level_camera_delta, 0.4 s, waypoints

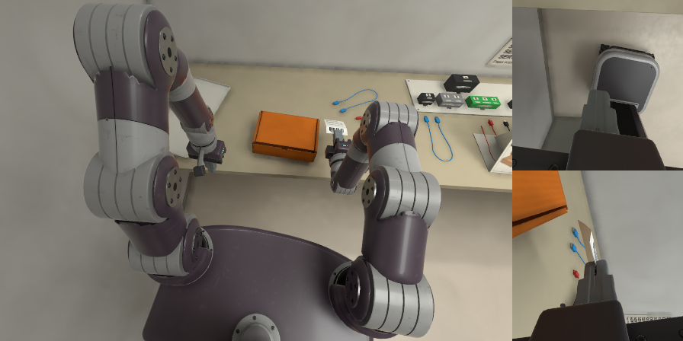R 295 693 529, 13 19 97, 4 -98 18, 0. L -137 649 368, 0 100 -1, 98 0 -22, 0. Base. Camera 830, 0 88 48, 100 0 0

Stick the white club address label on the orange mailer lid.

R372503510495504501499 L500500500500500500500 B500500500
